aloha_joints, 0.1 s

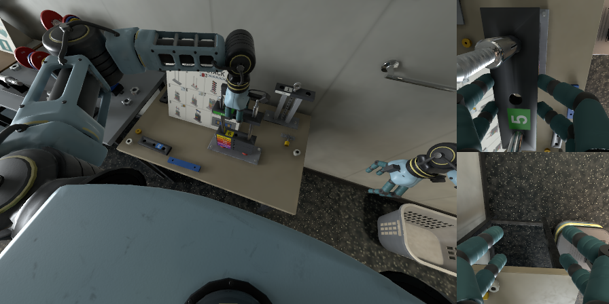R joints 37 72 -51 91 -105 78 11, 444 -439 162, 0 0 -100, -100 -7 0, 64, tips 19 -40 131, 19 40 131, -19 40 131, -19 -41 131. L joints 91 40 -93 109 -94 86 -111, 454 115 293, 7 0 -100, -100 0 -7, 43, tips 19 10 131, 19 -49 131, -19 -49 131, -19 10 131. Torso joints 776. Base. Camera 114 21 715, 42 15 -90, 34 -94 0
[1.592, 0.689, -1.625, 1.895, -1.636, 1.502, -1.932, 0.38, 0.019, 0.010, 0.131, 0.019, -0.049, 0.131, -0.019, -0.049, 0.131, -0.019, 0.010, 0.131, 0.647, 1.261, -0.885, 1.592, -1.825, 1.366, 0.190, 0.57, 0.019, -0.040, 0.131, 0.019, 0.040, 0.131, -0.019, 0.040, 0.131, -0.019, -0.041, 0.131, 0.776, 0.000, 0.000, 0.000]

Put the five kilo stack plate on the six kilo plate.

[1.508, 0.674, -1.716, 1.876, -1.750, 1.383, -1.914, 0.25, 0.019, -0.016, 0.115, 0.019, 0.003, 0.117, -0.019, 0.003, 0.119, -0.019, -0.029, 0.100, 0.645, 1.263, -0.885, 1.594, -1.824, 1.363, 0.190, 0.57, 0.019, -0.040, 0.131, 0.019, 0.041, 0.131, -0.019, 0.041, 0.131, -0.019, -0.040, 0.131, 0.777, 0.000, 0.000, 0.000]
